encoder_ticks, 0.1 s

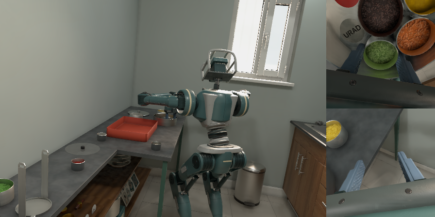R joints 98 46 -92 129 -133 78 80, 495 -122 159, 76 10 -64, 14 -99 1, 64. L joints 82 44 -83 115 -94 93 82, 403 152 38, -1 -1 -100, 19 -98 0, 59. Torso joints 245. Base. Camera -1479 960 545, 91 -36 -20, -34 -93 10
3160,2571,1005,3512,536,2938,2959,64,2980,2544,1103,3353,976,3112,2977,59,245,0,0,2048

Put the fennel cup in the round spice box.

3160,2571,1005,3512,536,2938,2959,64,2980,2544,1103,3353,976,3112,2978,74,245,0,0,2048
